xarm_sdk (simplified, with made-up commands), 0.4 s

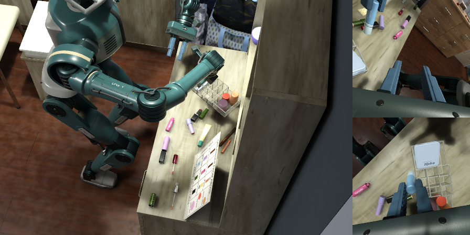R 453 -28 149, -22 25 -94, 53 84 10, 16. L 338 61 162, -12 -86 -50, -87 -15 47, 36. Base. Camera 556 -1139 1722, -9 51 -86, 98 18 1
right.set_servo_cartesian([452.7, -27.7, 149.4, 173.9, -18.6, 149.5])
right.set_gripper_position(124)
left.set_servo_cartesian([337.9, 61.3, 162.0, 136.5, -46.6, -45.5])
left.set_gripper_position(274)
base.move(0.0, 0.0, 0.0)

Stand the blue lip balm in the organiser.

right.set_servo_cartesian([465.5, 9.4, 122.1, 179.3, -1.7, 144.8])
right.set_gripper_position(0)
left.set_servo_cartesian([333.7, 63.5, 162.4, 135.9, -46.3, -45.3])
